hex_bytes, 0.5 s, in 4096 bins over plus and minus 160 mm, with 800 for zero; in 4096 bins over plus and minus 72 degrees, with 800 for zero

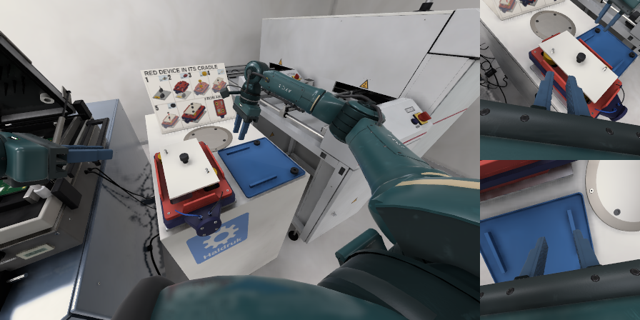R -4 314 525, -27 96 -6, -41 -5 91, 40. L -288 202 261, 34 55 76, 92 -1 -40, 20. Base. Head -27 40. Camera 429, 0 65 76, 100 0 0

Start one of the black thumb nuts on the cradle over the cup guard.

30997B9288C06CD4E6A39800800800800800800D1C800800800800800
